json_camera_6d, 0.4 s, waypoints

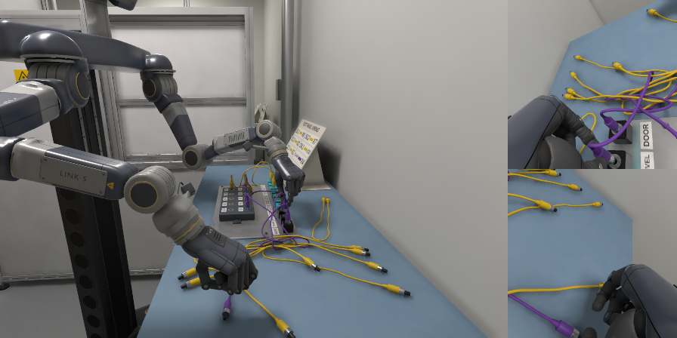R -48 227 516, 2 97 26, 100 0 -6, 10, tips 17 29 107, 18 65 108, 6 43 74, -10 40 66, -21 39 60. L 100 100 857, 0 98 19, -55 -16 82, 1, tips 15 -36 124, 16 -59 126, 7 -45 62, -10 -43 56, -22 -42 50. Base. Camera 405, -1 -96 -26
{"right": {"position": [-0.048, 0.227, 0.516], "rotation": [0.059, -0.260, 0.964, 0.998, -0.005, -0.062], "gripper": 0.010, "thumb": [0.017, 0.029, 0.107], "index": [0.018, 0.065, 0.108], "middle": [0.006, 0.043, 0.074], "ring": [-0.010, 0.040, 0.066], "little": [-0.021, 0.039, 0.060]}, "left": {"position": [0.100, 0.100, 0.857], "rotation": [-0.836, 0.106, -0.539, -0.549, -0.157, 0.821], "gripper": 0.001, "thumb": [0.015, -0.036, 0.124], "index": [0.016, -0.059, 0.126], "middle": [0.007, -0.045, 0.062], "ring": [-0.010, -0.043, 0.056], "little": [-0.022, -0.042, 0.050]}, "base": [0.000, 0.000, 0.000]}

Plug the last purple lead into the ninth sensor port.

{"right": {"position": [-0.049, 0.228, 0.515], "rotation": [0.059, -0.260, 0.964, 0.998, -0.005, -0.063], "gripper": 0.010, "thumb": [0.017, 0.029, 0.106], "index": [0.018, 0.066, 0.107], "middle": [0.006, 0.043, 0.074], "ring": [-0.010, 0.041, 0.066], "little": [-0.021, 0.039, 0.060]}, "left": {"position": [0.100, 0.104, 0.858], "rotation": [-0.835, 0.106, -0.539, -0.550, -0.157, 0.820], "gripper": 0.000, "thumb": [0.016, -0.047, 0.120], "index": [0.018, -0.046, 0.121], "middle": [0.007, -0.045, 0.063], "ring": [-0.010, -0.042, 0.056], "little": [-0.021, -0.042, 0.051]}, "base": [0.000, 0.000, 0.000]}
